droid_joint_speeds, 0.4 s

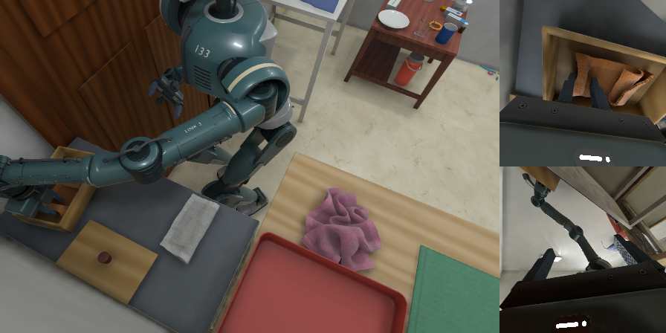R joints -45 20 0 121 134 -61 9, 226 -110 775, 43 86 28, -45 47 -76, 110. L joints 88 10 -88 36 91 -90 -15, 629 140 816, -4 -5 -100, -66 -75 7, 28. Torso joints 262. Base. Camera 335 647 1567, -28 -42 -86, -87 49 5

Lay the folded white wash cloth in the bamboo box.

[0.00, -0.01, 0.01, 0.00, -0.01, -0.01, 0.01, 0.00, 0.16, 0.03, -0.19, 0.14, 0.02, 0.02, 0.11, 0.75, 0.000, 0.000, 0.000, 0.000]
